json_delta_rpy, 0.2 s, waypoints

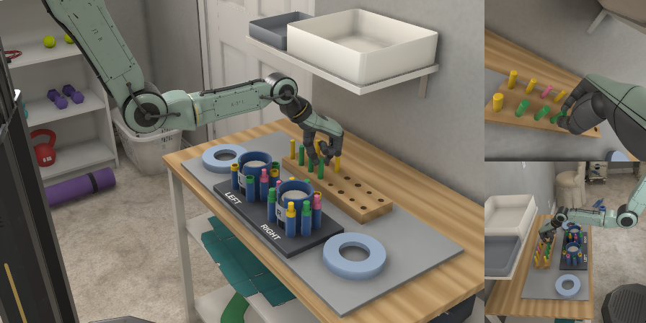R 669 116 106, 0 -1 -100, 100 4 0, 2, tips 20 41 148, 22 71 150, 8 52 88, -13 49 78. Base. Camera 259 -1115 857, 13 85 -51, 98 -17 -4

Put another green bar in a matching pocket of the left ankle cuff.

{"arm": {"position": {"x": 0.1, "y": 0.0, "z": 2.9}, "grip": 0.00, "thumb": {"thumb_x": 0.9, "thumb_y": 12.3, "thumb_z": -3.8}, "index": {"index_x": 2.0, "index_y": -13.0, "index_z": -4.0}, "middle": {"middle_x": 0.0, "middle_y": 0.0, "middle_z": -4.0}, "ring": {"ring_x": 0.0, "ring_y": 0.0, "ring_z": -4.0}}}
